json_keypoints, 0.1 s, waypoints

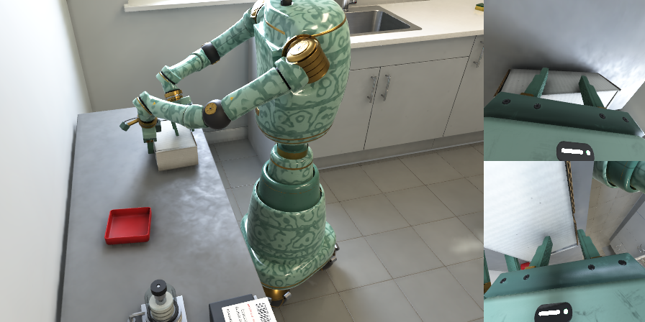R 423 -40 863, -18 52 -83, -98 -9 16, 50. L 559 -32 827, 6 -31 -95, 6 -95 31, 60. Base. Camera 474 1347 1705, -16 -80 -58, -98 19 0
{"right": {"points": [445.1, -102.8, 962.4, 457.7, -36.8, 857.1, 388.9, -43.3, 868.0]}, "left": {"points": [552.4, 4.8, 940.6, 561.8, -69.9, 838.9, 556.9, 6.3, 814.1]}, "base": [0.0, 0.0, 0.000]}

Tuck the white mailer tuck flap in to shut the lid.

{"right": {"points": [444.7, -102.8, 959.4, 457.0, -37.5, 853.6, 388.2, -43.9, 864.7]}, "left": {"points": [552.7, 5.4, 940.5, 562.1, -69.3, 838.8, 557.2, 6.8, 814.0]}, "base": [-0.1, -0.4, -0.001]}
